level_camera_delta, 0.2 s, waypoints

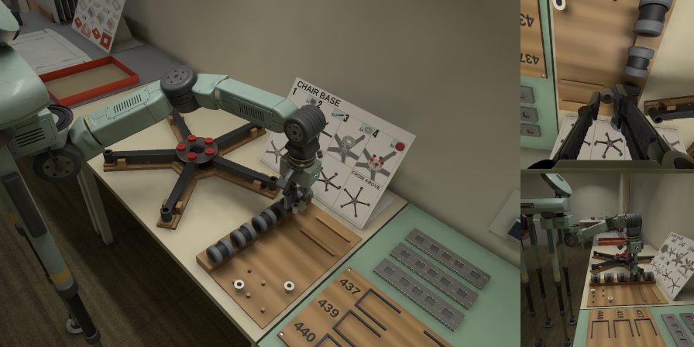R 132 694 691, 5 100 5, -80 1 60, 22. Base. Camera 828, 4 66 75, 100 -6 0

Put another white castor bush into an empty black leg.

R481501562502499499498 B500500500
